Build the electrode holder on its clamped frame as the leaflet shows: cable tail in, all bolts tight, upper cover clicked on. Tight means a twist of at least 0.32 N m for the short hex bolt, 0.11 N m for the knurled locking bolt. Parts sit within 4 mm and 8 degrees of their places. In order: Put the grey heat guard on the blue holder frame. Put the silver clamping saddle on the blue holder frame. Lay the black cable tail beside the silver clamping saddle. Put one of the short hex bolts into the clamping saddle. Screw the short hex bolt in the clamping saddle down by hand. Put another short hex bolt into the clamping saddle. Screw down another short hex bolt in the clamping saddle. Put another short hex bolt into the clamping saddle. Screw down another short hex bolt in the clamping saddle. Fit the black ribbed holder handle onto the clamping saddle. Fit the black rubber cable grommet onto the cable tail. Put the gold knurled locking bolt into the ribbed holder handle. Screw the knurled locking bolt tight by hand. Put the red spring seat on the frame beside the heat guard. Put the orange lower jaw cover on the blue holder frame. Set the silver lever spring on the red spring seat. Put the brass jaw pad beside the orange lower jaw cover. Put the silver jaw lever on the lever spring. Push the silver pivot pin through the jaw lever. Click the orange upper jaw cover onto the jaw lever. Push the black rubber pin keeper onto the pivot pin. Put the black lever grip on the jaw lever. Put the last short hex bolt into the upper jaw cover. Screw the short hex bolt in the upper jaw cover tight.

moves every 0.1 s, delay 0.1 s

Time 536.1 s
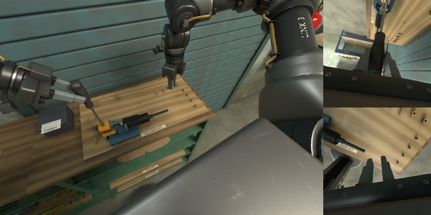C552 R511604361500600500544500590019e570517355 L441575320567569527463500593033e359534249 E470552

L501501500500511500500
L501501499500512500500
L501501499500512500500
L501501499500511500500
L500500500500498500500
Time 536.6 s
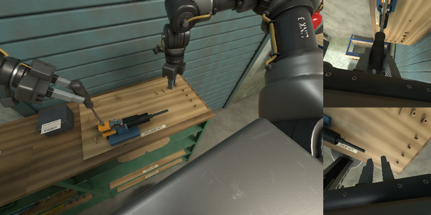C552 R511604361500600500544500590019e570517355 L441575320571569515479500598033e362533253 E470552

hold
hold
hold
hold
L500499500500504500500
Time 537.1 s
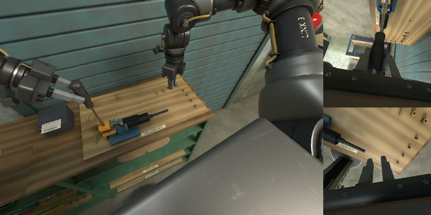C552 R511604361500600500544500590019e570517355 L441576320570569517476500597033e361533252 E470552

L500499500500507500500
L500499500500507500500
hold
hold
L500499498501502500500
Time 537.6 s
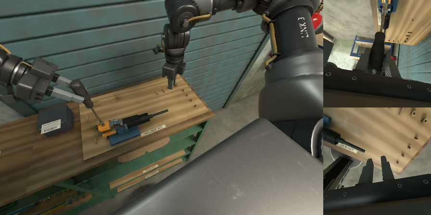C552 R511604361500600500544500590019e570517355 L441576320571569512482501598033e362533253 E470552

hold
L500499499
hold
L500499500500498500500
L500499500500491500500
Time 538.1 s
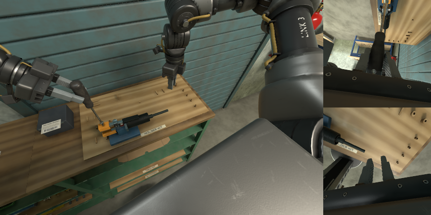C552 R511604361500600500544500590019e570517355 L441576320571569513482500598033e362533253 E470552

L500499499501488500500
L500499498501490500500
L500499498500494500500
L501499499500496500500
L501499500499497500500
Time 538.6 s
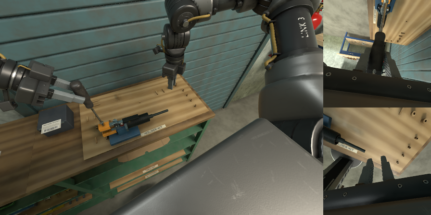C552 R511604361500600500544500590019e570517355 L441575320568569523468500595033e360534250 E470552

L500498500500496500500
L500496499500496499500
L500495499500496499500
L500494500500497500500
L500494500
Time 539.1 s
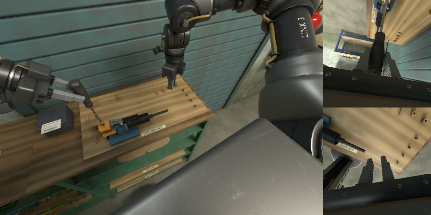C552 R511604361500600500544500590019e570517355 L441574320567569528462500592033e359534249 E470552

L501495500
L501497499
hold
hold
hold
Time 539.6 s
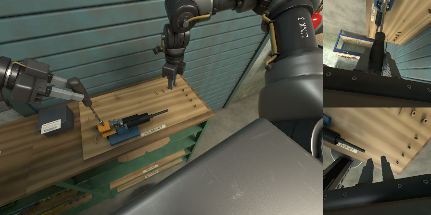C552 R511604361500600500544500590019e570517355 L441572320566569528461500592033e359533248 E470552

L500492500
L500484500
L500480500
L500482500e502488498
L500489500e502490498
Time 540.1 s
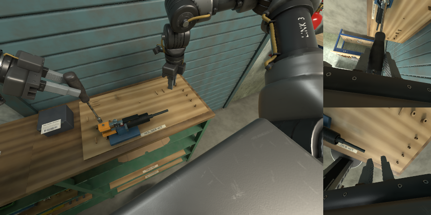C552 R511604361500600500544500590019e570517355 L441567320566569528461500592033e359531248 E470552

L500495500
hold
hold
B500500499
B500500490
B500500474
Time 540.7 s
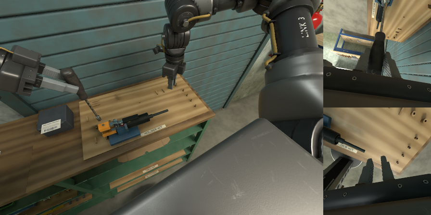C552 R511604361500600500544500590019e571517354 L441565320566569528461500592033e360528248 E470552

R502500500 B500500456
L503500501 B500500442
B500500433
R502500500 L503499501 B500500431
B500500434
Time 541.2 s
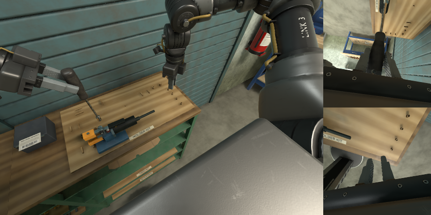C552 R512604361500600500544500590019e570517354 L441565320566569528461500592033e360528248 E470552

B500500445
B500500458
L498500498 B500500478
R498500500
R497499499
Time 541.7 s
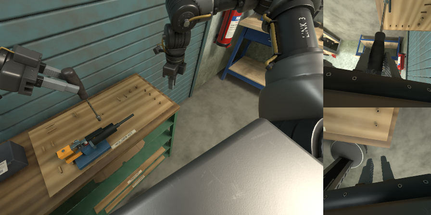C552 R512604361499600500544501590019e570517354 L441565320566570528461500592033e359528247 E470552

R497499499
hold
L501499500
hold
hold
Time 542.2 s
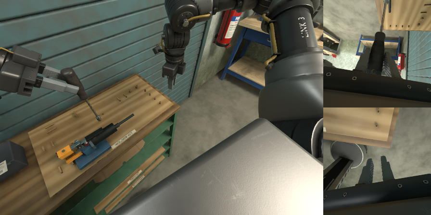C552 R511604361500600500544500590019e570517355 L441565320566569528461500592033e360528248 E470552

hold
L496506504505505503500
L493514510511511506500
L489523517518518510500
L485528521523522512500
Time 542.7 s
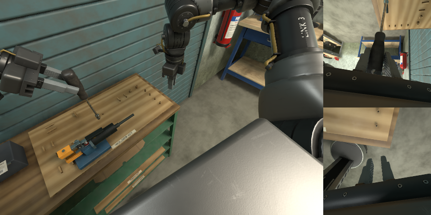C552 R511604361500600500544500590019e570517355 L439568322565570528470489595033e360529249 E470552

L482533524526525514500
L482533524526526514500
L483533524526526515500
L483533524526526515500e505505510
L483533524526526516500
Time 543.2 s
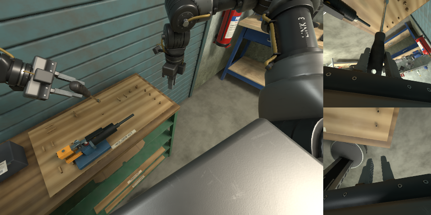C552 R511604361500600500544500590019e570517355 L432583333562571531514450586033e362533253 E470552

L482532524526526516500
L482533524525527517500
L483533524525527517500
L483532524525527517500
L483532524524526517500
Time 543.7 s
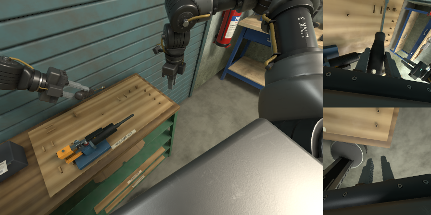C552 R511604361500600500544500590019e570517355 L423599345558573535561432540033e365537259 E470552

L483532524524526517500
L483533524524527517500
L482533524523527518500
L482533524523528519500
L482533525523528519500
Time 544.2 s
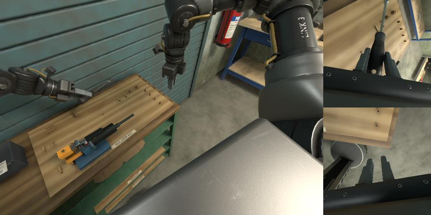C552 R511604361500600500544500590019e570517355 L415616357555574539584449480033e371543268 E470552

L483533524523527518500
L484533524522526518500
L485533522520524517500
L490532515514516512500
L495530507508508505500
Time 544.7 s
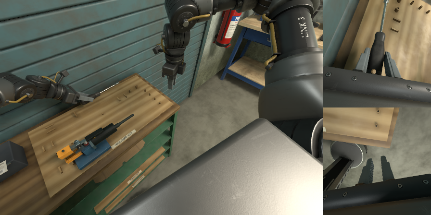C552 R511604361500600500544500590019e570517355 L406633369550575542571492430033e382554278 E470552

L498524502e506524502
L499515500e503518501
L500506499e500508500
Le499502500
hold
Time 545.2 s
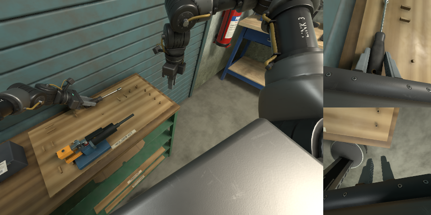C552 R511604361500600500544500590019e570517355 L405643371550575544566500425033e385564280 E470552

hold
L500499500500500500500
L500500500500500500510
L500500500500500500508
hold
hold
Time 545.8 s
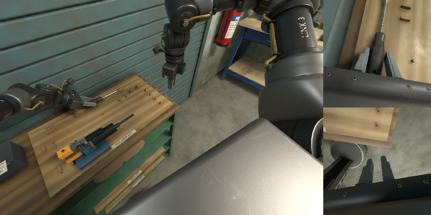C552 R511604361500600500544500590019e570517355 L405643371550575544566500425040e385563280 E470552

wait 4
L495492495
L490484491
L487477489
L490478489
L494480492
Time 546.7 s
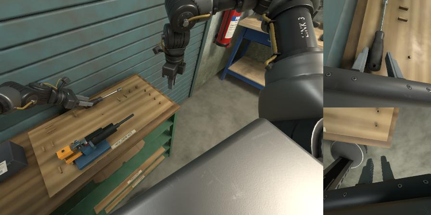C552 R511604361500600500544500590019e570517355 L402638368550575544566500425041e381558277 E470552

L500484493499500501500
L510486485496500505500
L518485473492500508500e492468491
L527481460489500512500e493459489
L532479452487500514505
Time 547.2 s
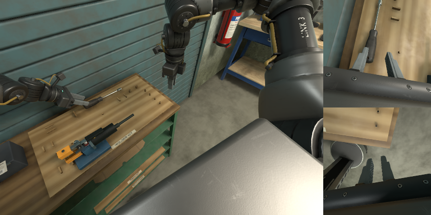C552 R511604361500600500544500590019e570517354 L405629359544581539566500425041e375543271 E470552

L534478449486500515500
L535477448486500515500
L535478449486500515500
L535477448485499515500
L534478449485499515500
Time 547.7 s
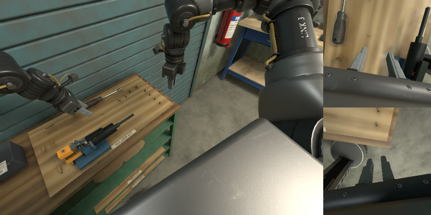C552 R511604361500600500544500590019e570517355 L420619337523595522567501426046e379524271 E470552

L533478451486500514500e540461510
L527484460488500512500e536470509
L519491470491499509500
L510501483494499505500
L504508493
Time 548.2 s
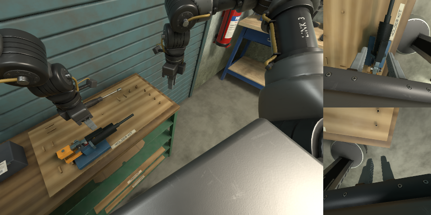C552 R511604361500600500544500590019e569517355 L434610314500600502568501427046e396508275 E470552

L501517498
L500522500
L500523500
L501520500
L500512500
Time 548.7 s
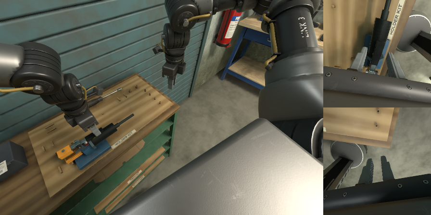C552 R511604361500600500544500590019e570517355 L435618314500600500568500427046e397513278 E470552

L500505500
hold
hold
hold
L500500500500500500497
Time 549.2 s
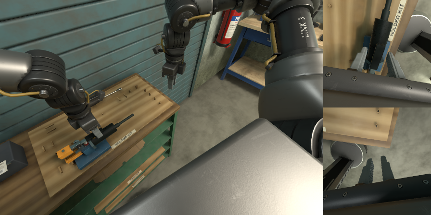C552 R511604361500600500544500590019e570517355 L435621314500600500568500427046e396516280 E470552

hold
hold
hold
L500499500500500500497
hold
L500500500500500500497
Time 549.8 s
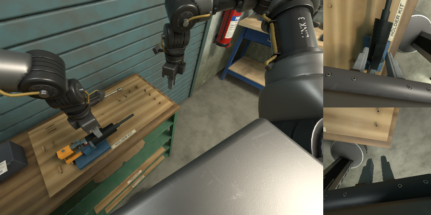C552 R511604361500600500544500590019e570517355 L435621314500600500568500427040e397516280 E470552

hold
L500500499500500500497
hold
L500500500500500500497
hold
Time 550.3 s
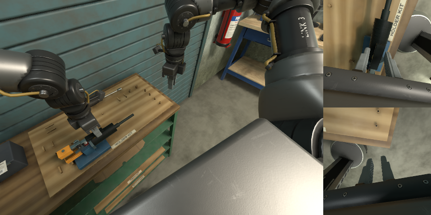C552 R511604361500600500544500590019e570517355 L435621314500600500568500427034e396516279 E470552

L500500500500500500497
hold
L500499500500500500497
hold
L500500500500500500497
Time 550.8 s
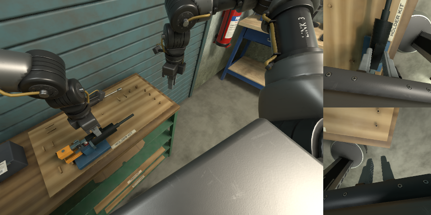C552 R511604361500600500544500590019e570517355 L435621314500600500568500427025e397516280 E470552

hold
L500500500500500500497
hold
L500500499500500500497
hold
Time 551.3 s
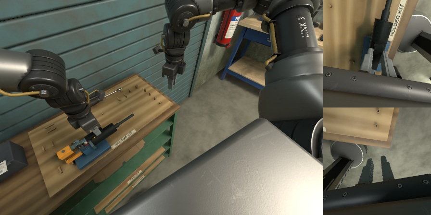C552 R511604361500600500544500590019e570517355 L435621314500600500568500427019e397516280 E470552

hold
hold
L499500500500500500527
hold
hold
hold
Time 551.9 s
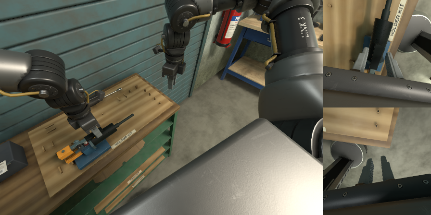C552 R511604361500600500544500590019e570517355 L434621314500600500568500427046e396516279 E470552

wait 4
L500490500
L499480499
L490475494501496500500
L479478487500490500500
L463483478500482500500e471485470
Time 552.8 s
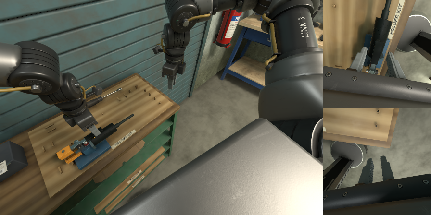C552 R511604361500600500544500590019e570517355 L433615313500600500569500428046e395512276 E470552

L451488473500476500500
L445490469500473500500
L444491468500472500500
L445491468500473500500
L446491469499473500500e461508451
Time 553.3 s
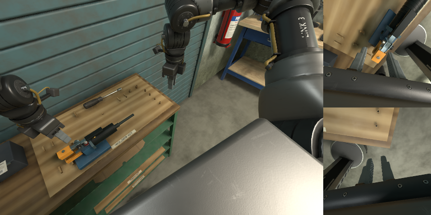C552 R511604361500600500544500590019e570517355 L407608298500600501594500465046e373507252 E470552

L448491470499474500500
L452492473499476500500
L463494479500482500500
L475496486500488501500
L488498493500494501500
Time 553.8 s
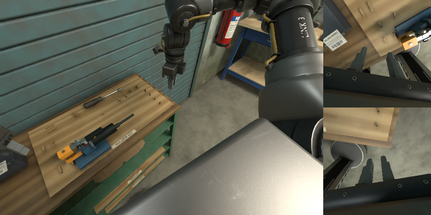C552 R512604361500600500544500590019e570517355 L385604286501600501600499503046e360511233 E470552

hold
hold
hold
hold
hold
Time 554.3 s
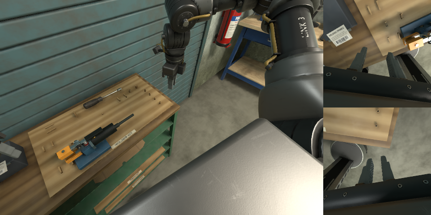C552 R511604361500600500544500590019e570517355 L383604284500600501600500507046e360511232 E470552

hold
hold
hold
hold
hold
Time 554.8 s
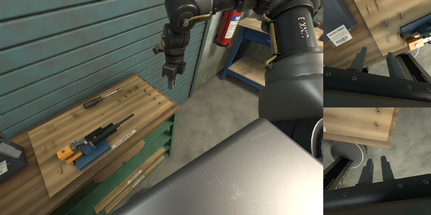C552 R511604361500600500544500590019e570517355 L383604284500600501600500506046e360511232 E470552

hold
hold
hold
hold
hold
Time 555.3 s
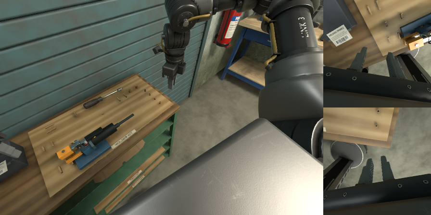C552 R511604361500600500544500590019e570517355 L383604285500600501600500506046e360511232 E470552

done
